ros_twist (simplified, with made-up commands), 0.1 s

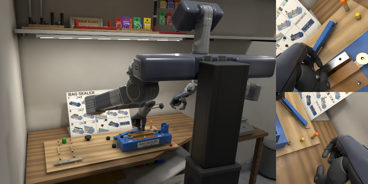R 543 -200 179, 0 0 -100, 71 71 0, 10, tips 17 30 107, 18 65 108, 7 44 74, -10 40 66, -22 39 60. L 469 81 89, -11 6 -99, -99 -9 10, 6, tips 19 -32 107, 18 -60 108, 6 -45 63, -10 -43 56, -22 -41 51. Base. Camera -736 491 657, 92 -30 -25, -30 -95 3

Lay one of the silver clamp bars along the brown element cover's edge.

right_twist: {linear: {x: 0.000, y: 0.000, z: 0.000}, angular: {x: 0.00, y: 0.00, z: 0.00}}
right_gripper: {position: 0.010}
right_thumb: {thumb_x: 0.000, thumb_y: 0.000, thumb_z: 0.000}
right_index: {index_x: 0.000, index_y: 0.000, index_z: 0.000}
right_middle: {middle_x: 0.000, middle_y: 0.000, middle_z: 0.000}
right_ring: {ring_x: 0.000, ring_y: 0.000, ring_z: 0.000}
right_little: {little_x: 0.000, little_y: 0.000, little_z: 0.000}
left_twist: {linear: {x: 0.002, y: -0.007, z: -0.006}, angular: {x: -0.18, y: -0.03, z: 0.17}}
left_gripper: {position: 0.000}
left_thumb: {thumb_x: 0.000, thumb_y: 0.000, thumb_z: 0.000}
left_index: {index_x: 0.000, index_y: 0.000, index_z: 0.000}
left_middle: {middle_x: 0.000, middle_y: 0.000, middle_z: 0.000}
left_ring: {ring_x: 0.000, ring_y: 0.000, ring_z: 0.000}
left_little: {little_x: 0.000, little_y: 0.000, little_z: 0.000}
cmd_vel: {linear: {x: 0.000, y: 0.000}, angular: {z: 0.00}}
